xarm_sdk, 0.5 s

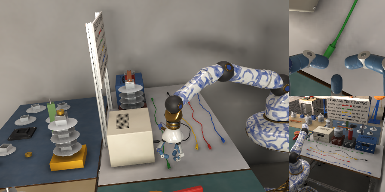R 591 359 42, 9 1 -100, -98 -19 -9, 27, tips 0 -22 132, 18 11 132, -18 10 132. Base. Camera 483 1590 787, 15 -93 -34, -99 -13 -9
arm.set_servo_cartesian([591.5, 359.3, 41.6, -174.8, -0.4, -79.0])
arm.set_gripper_position(161)
arm.move_thumb(0.0, -22.0, 132.5)
arm.move_index(18.3, 10.8, 132.5)
arm.move_middle(-18.4, 10.3, 132.1)
base.move(0.0, 0.0, 0.0)

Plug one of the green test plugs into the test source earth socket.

arm.set_servo_cartesian([602.9, 358.8, 21.8, -172.1, -0.4, -79.0])
arm.move_thumb(0.0, -22.4, 132.4)
arm.move_index(18.3, 10.8, 132.6)
arm.move_middle(-18.5, 10.7, 132.4)
